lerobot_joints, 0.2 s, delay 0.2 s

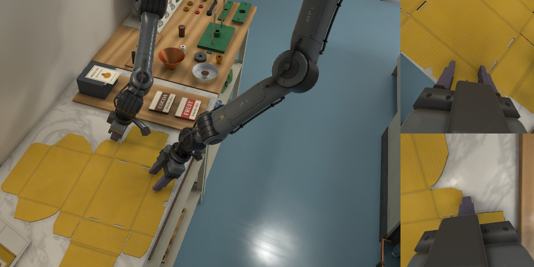R joints 15 7 -40 58 18 -72 90, 466 -194 16, 12 -34 -93, -94 -34 1, 0. L joints 45 16 -103 55 -8 -15 74, 520 37 20, 44 -37 -82, -64 -77 0, 56. Torso joints 671. Base. Camera 1053 524 1078, -56 -35 -75, -58 82 5
{"right_j1.pos": 15.2, "right_j2.pos": 6.5, "right_j3.pos": -39.9, "right_j4.pos": 58.2, "right_j5.pos": 17.8, "right_j6.pos": -72.0, "right_j7.pos": 90.4, "right_grip.pos": 0, "left_j1.pos": 45.1, "left_j2.pos": 15.8, "left_j3.pos": -103.4, "left_j4.pos": 55.4, "left_j5.pos": -7.5, "left_j6.pos": -15.0, "left_j7.pos": 74.5, "left_grip.pos": 59, "t1.pos": 671.0, "forward.pos": 0.0, "left.pos": 0.0, "turn_left.pos": 0.0}

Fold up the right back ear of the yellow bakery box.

{"right_j1.pos": 12.6, "right_j2.pos": 9.4, "right_j3.pos": -40.0, "right_j4.pos": 67.0, "right_j5.pos": 19.8, "right_j6.pos": -72.7, "right_j7.pos": 90.0, "right_grip.pos": 0, "left_j1.pos": 44.4, "left_j2.pos": 14.7, "left_j3.pos": -103.6, "left_j4.pos": 53.4, "left_j5.pos": -7.5, "left_j6.pos": -14.5, "left_j7.pos": 74.4, "left_grip.pos": 60, "t1.pos": 670.0, "forward.pos": 0.0, "left.pos": 0.1, "turn_left.pos": 0.0}
